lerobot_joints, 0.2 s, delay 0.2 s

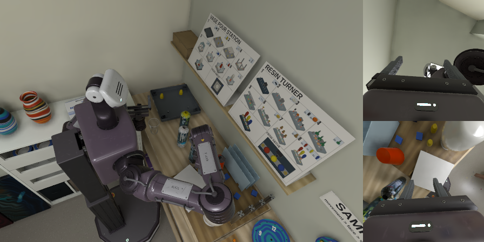R joints 128 50 -120 127 -79 12 32, 400 -222 245, 9 -8 -99, -77 -64 -2, 50. L joints -43 12 -13 136 7 89 98, 229 184 429, 0 0 100, -95 32 0, 110. Torso joints 822. Base. Camera 9 -527 1174, 37 51 -78, 87 -49 9
{"right_j1.pos": 128.0, "right_j2.pos": 50.5, "right_j3.pos": -119.9, "right_j4.pos": 127.3, "right_j5.pos": -79.5, "right_j6.pos": 12.3, "right_j7.pos": 32.1, "right_grip.pos": 45, "left_j1.pos": -43.2, "left_j2.pos": 12.3, "left_j3.pos": -12.6, "left_j4.pos": 135.7, "left_j5.pos": 6.7, "left_j6.pos": 89.1, "left_j7.pos": 98.0, "left_grip.pos": 100, "t1.pos": 821.9, "forward.pos": 0.0, "left.pos": 0.0, "turn_left.pos": 0.0}

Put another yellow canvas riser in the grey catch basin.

{"right_j1.pos": 118.4, "right_j2.pos": 44.7, "right_j3.pos": -129.0, "right_j4.pos": 111.1, "right_j5.pos": -74.5, "right_j6.pos": 6.4, "right_j7.pos": 45.2, "right_grip.pos": 45, "left_j1.pos": -43.3, "left_j2.pos": 12.3, "left_j3.pos": -12.5, "left_j4.pos": 135.5, "left_j5.pos": 6.7, "left_j6.pos": 89.4, "left_j7.pos": 98.0, "left_grip.pos": 100, "t1.pos": 823.7, "forward.pos": 0.0, "left.pos": 0.0, "turn_left.pos": 0.0}
